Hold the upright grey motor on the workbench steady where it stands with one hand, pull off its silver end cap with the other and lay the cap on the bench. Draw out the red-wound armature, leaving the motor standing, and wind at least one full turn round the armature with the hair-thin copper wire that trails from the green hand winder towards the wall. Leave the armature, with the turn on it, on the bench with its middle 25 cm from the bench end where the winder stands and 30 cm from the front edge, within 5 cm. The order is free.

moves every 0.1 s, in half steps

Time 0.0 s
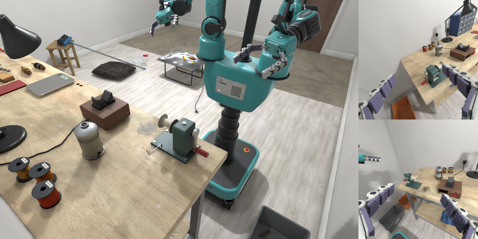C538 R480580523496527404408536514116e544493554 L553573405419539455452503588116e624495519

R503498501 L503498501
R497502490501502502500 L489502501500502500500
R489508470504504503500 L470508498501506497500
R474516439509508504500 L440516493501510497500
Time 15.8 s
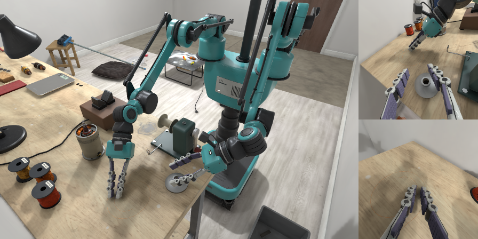C538 R449654348492564424400500510013e502568477 L496640354416554494493499600052e585543428

R498504501500500500487 L395496434503460485476
L391504431503458485500
L393504435500460484479
L406504443500464487500
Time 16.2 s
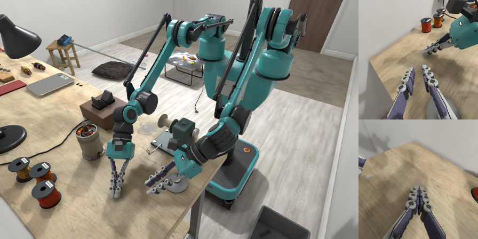C538 R449655348493564424400500509000e502569477 L478641343425562478471499596020e576547431

L427502457499472489500
L456500473500482496500
R498500501 L480498488499490498500
R499496503
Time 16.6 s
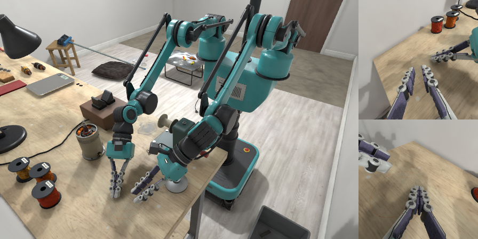C538 R449655348493564424400500509000e502568477 L471641338429564470461500592020e570552432

R499492503
R499484503
R499474503
R501464502 L502496504
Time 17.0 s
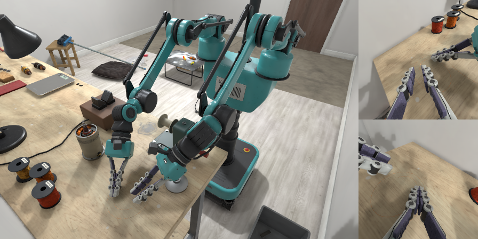C538 R448652348492564424400500510000e502567478 L470642338429564470461500592020e570552432

R501460502
R501464502
R501470502
hold
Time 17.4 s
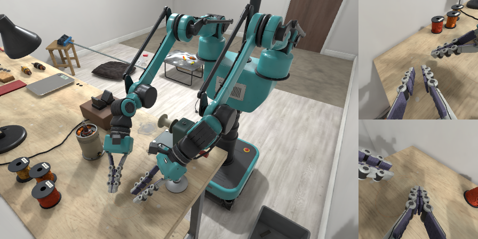C538 R448647348492565424400500510000e503563478 L471642338429564470461500592020e570552432

hold
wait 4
R502496504 L499496503
hold
hold
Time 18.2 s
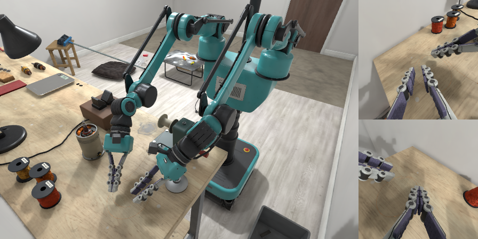C538 R448647348492564424400500510000e503562478 L470642338429564470461500592020e570552432

hold
L493504499
L485514497
L471526493500498500500
L463532490
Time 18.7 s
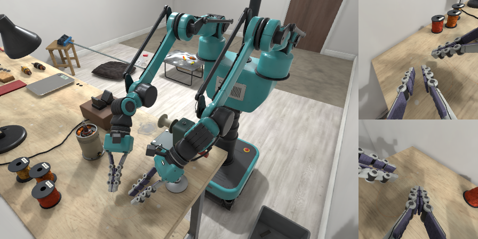C538 R448647348492564424400500510000e503562478 L468644338430564470461500592020e569555432

L463532490
L468528490500498500500
L477520494
L485512497
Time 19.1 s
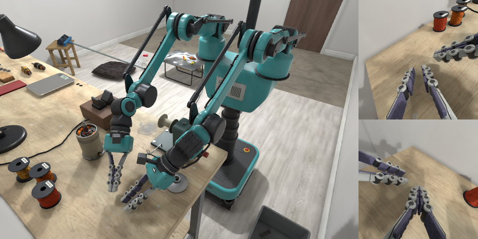C538 R448647348492564424400500510000e503562478 L462650336430565469460500592020e566565431

L493504499
hold
hold
hold
L501496502500500500480
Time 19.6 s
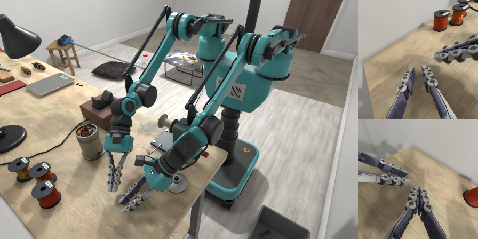C538 R448647348492564424400500510000e503562478 L461651335430564469460500591020e565567431

hold
hold
hold
hold
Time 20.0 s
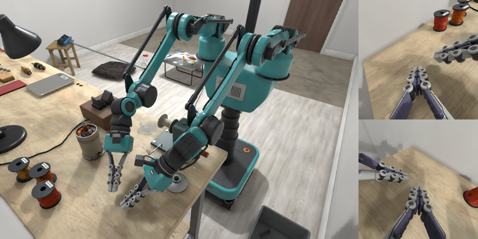C538 R448647348492564424400500510000e503562478 L461651335430565469460500591000e565567431

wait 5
R501496502500500500516
hold
hold
hold
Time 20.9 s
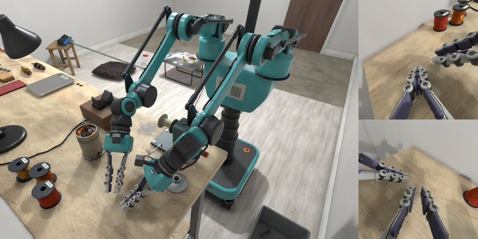C538 R448647348492565424400500510016e503562478 L461651335430565469460500591000e565567431

R502486508
R503466519
R501440540500500500505
R497418563
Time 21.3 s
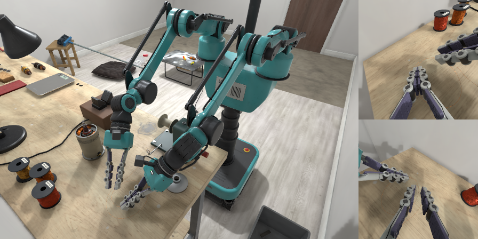C538 R449643350492564424400500510016e503556480 L461651335430565469460500591000e565567431

R486410584500498500507
R474414600500496500500
R462424611500494500500
R455432615500494500500
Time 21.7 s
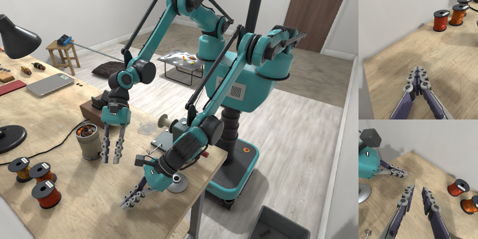C538 R445629366493564424400499508023e503538489 L461651335430564469460500591000e565567431

R454434617500494500504
R454436617499494498500
R448438616499494498503
R443444614500494500500
